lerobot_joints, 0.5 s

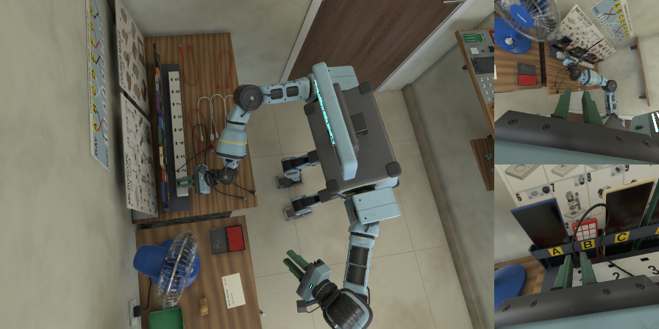R joints 128 4 -121 81 26 -69 -66, 717 -24 79, 93 -9 -35, -10 -99 0, 15. L joints 108 65 -15 99 121 -98 -140, 430 345 430, 39 -75 -53, -35 -66 67, 22. Torso joints 357. Base. Camera 669 304 1436, -17 -25 -95, -97 22 11
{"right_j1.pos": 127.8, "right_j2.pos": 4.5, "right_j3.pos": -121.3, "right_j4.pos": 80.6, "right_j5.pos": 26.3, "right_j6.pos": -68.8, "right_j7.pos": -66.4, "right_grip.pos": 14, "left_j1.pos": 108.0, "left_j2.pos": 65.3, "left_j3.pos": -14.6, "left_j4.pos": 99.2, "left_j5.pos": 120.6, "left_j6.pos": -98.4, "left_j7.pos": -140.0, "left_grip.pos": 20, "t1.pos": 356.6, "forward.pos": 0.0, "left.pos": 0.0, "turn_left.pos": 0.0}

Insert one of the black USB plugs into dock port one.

{"right_j1.pos": 127.0, "right_j2.pos": 4.6, "right_j3.pos": -121.7, "right_j4.pos": 80.6, "right_j5.pos": 24.9, "right_j6.pos": -69.0, "right_j7.pos": -65.4, "right_grip.pos": 0, "left_j1.pos": 108.0, "left_j2.pos": 65.3, "left_j3.pos": -14.6, "left_j4.pos": 99.2, "left_j5.pos": 120.6, "left_j6.pos": -98.4, "left_j7.pos": -140.0, "left_grip.pos": 20, "t1.pos": 356.6, "forward.pos": 0.0, "left.pos": 0.0, "turn_left.pos": 0.0}
